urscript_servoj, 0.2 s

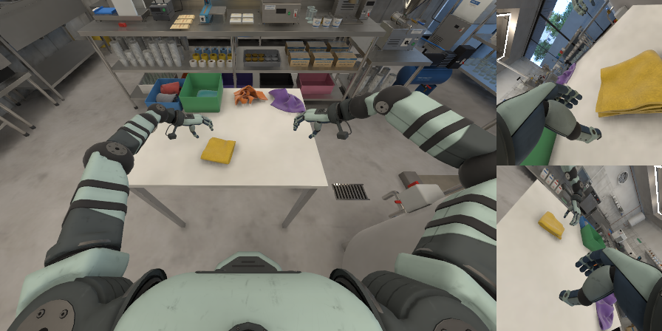R joints 105 53 76 85 42 -26 -102, 579 -208 963, 9 15 -98, 52 84 18, 50, tips 13 8 104, 18 70 105, 3 71 105, -11 71 102. L joints 89 25 43 33 -18 -55 -75, 676 202 865, 11 -24 -96, -42 87 -27, 61, tips 13 -2 105, 18 -76 106, 3 -76 105, -11 -77 102. Torso joints 691. Base. Head 0 56. Camera 127 0 1412, 56 0 -83, 0 -100 0
servoj([1.8398, 0.9246, 1.3254, 1.4847, 0.7397, -0.4561, -1.7831]) # right
rq_move(96) # right
set_thumb([0.013, 0.008, 0.104]) # right
set_index([0.018, 0.070, 0.105]) # right
set_middle([0.003, 0.071, 0.105]) # right
set_ring([-0.011, 0.071, 0.102]) # right
servoj([1.5579, 0.4409, 0.7439, 0.5757, -0.3175, -0.9647, -1.3069]) # left
rq_move(61) # left
set_thumb([0.013, -0.002, 0.105]) # left
set_index([0.018, -0.076, 0.106]) # left
set_middle([0.003, -0.076, 0.105]) # left
set_ring([-0.011, -0.077, 0.102]) # left
set_torso([0.691])
set_base([0.000, 0.000, 0.0000])
set_head([0.0000, 0.9778])

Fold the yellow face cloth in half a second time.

servoj([1.8412, 0.9246, 1.3257, 1.4838, 0.7409, -0.4573, -1.7830]) # right
set_thumb([0.013, 0.007, 0.104]) # right
set_index([0.017, 0.071, 0.105]) # right
set_middle([0.004, 0.071, 0.105]) # right
set_ring([-0.010, 0.071, 0.102]) # right
servoj([1.7329, 0.4631, 0.5905, 0.8748, -0.2370, -0.7133, -1.2261]) # left
rq_move(119) # left
set_thumb([0.013, -0.013, 0.105]) # left
set_index([0.018, -0.066, 0.106]) # left
set_middle([0.003, -0.065, 0.105]) # left
set_ring([-0.011, -0.066, 0.102]) # left
set_base([0.000, 0.000, 0.0002])
